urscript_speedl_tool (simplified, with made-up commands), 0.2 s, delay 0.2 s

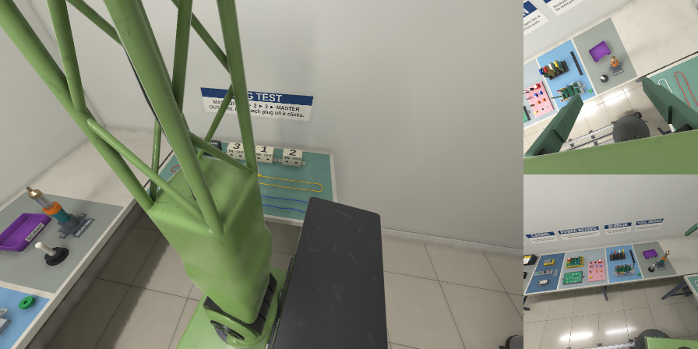R -603 185 360, -39 91 15, 37 0 93, 104. Base. Head -70 45. Camera 1484, 0 71 71, 100 0 0

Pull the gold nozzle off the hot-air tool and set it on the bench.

speedl(in_tool([-0.043, 0.000, 0.092, 0.00, 0.00, 0.00]), a=5)
rq_move(0)
set_base([0.000, 0.000, 0.00])
set_head([0.00, 0.00])
